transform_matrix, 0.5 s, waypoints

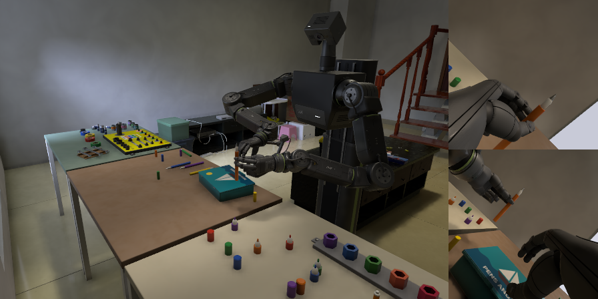R 471 51 102, 53 21 -82, 76 30 57, 40, tips 12 13 104, 20 66 105, 6 66 105, -8 34 55, -18 33 50. L 578 203 177, 68 -73 -1, -73 -68 -1, 7, tips 13 -30 104, 20 -50 105, 5 -49 106, -8 -35 48, -18 -35 43. Base. Camera 1008 1029 517, -40 -86 -31, -91 42 0
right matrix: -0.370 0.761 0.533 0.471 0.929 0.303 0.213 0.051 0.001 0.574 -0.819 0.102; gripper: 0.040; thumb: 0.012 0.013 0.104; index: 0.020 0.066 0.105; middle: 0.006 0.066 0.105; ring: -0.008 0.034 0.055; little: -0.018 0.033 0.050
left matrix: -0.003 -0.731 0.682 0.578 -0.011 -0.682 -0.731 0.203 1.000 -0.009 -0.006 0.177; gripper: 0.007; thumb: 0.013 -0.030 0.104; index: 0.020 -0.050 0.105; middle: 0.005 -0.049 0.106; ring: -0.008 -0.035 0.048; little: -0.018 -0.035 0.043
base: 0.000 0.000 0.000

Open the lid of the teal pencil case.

right matrix: -0.370 0.761 0.533 0.437 0.929 0.302 0.214 0.040 0.002 0.574 -0.819 0.086; index: 0.020 0.065 0.105
left matrix: -0.002 -0.731 0.682 0.578 -0.012 -0.682 -0.731 0.202 1.000 -0.009 -0.007 0.176; gripper: 0.000; thumb: 0.014 -0.045 0.099; index: 0.019 -0.043 0.103; middle: 0.005 -0.041 0.102; little: -0.017 -0.034 0.044
